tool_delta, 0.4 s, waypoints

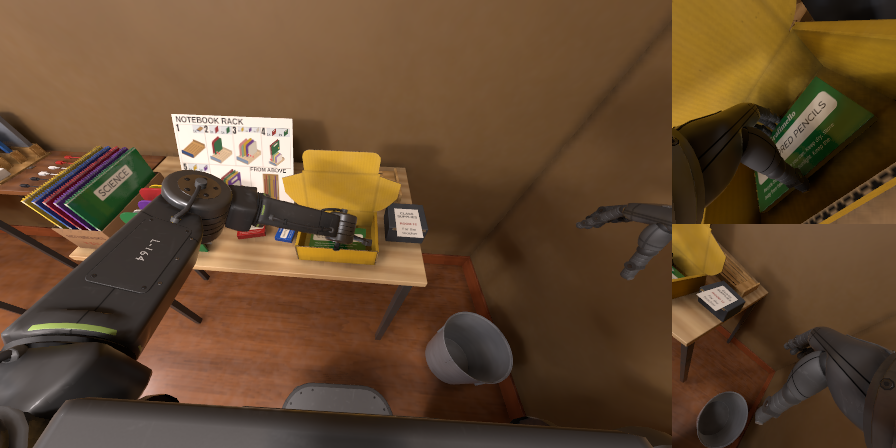R 450 312 213, 0 100 0, 5 0 100, 81, tips 13 -10 103, 18 89 104, 3 90 105, -11 90 102, -24 88 86. L 2 586 432, -17 98 2, -9 0 -100, 81, tips 12 4 105, 18 -92 103, 3 -92 104, -10 -87 103, -24 -84 88. Base. Head 3 50. Camera 607, 0 76 64, 100 0 0

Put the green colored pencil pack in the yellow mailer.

R500500500500500500500 L501501504500500500487t501487502i500505502m500505501r500501500 B500500500
